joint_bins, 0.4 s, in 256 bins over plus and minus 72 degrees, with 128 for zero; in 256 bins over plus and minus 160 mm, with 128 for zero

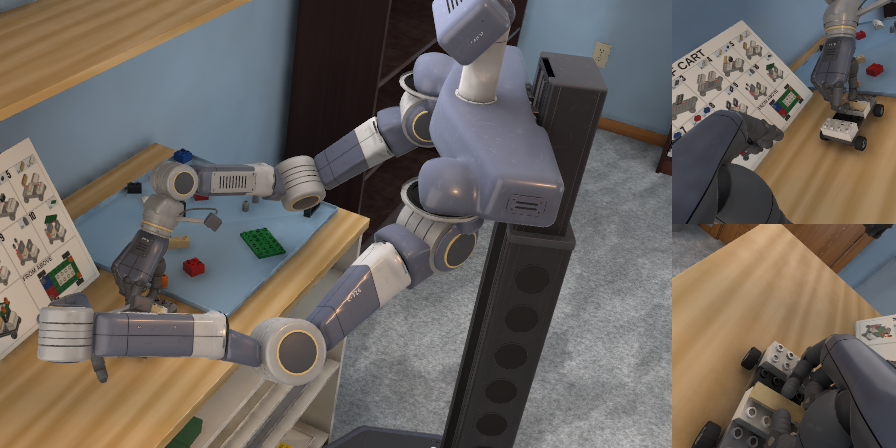R joints -2 53 -42 61 53 -70 -30, 558 93 56, -1 2 -100, 37 93 2, 5, tips 17 33 106, 18 59 108, 7 45 62, -10 43 56, -22 42 51. L joints 42 73 -38 33 90 -101 -67, 583 337 170, -11 -34 -94, -50 83 -24, 96, tips 15 12 123, 21 -106 124, 4 -106 125, -13 -107 122, -28 -104 102. Torso joints 488. Base. Camera 258 1388 1098, -1 -85 -53, -99 -5 11

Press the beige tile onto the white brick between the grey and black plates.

128 129 128 128 128 127 129 0 128 128 128 128 128 128 128 128 128 128 128 128 128 128 128 128 128 128 128 128 128 128 255 128 128 128 128 128 128 128 128 128 128 128 128 128 128 128 128 128 128 128
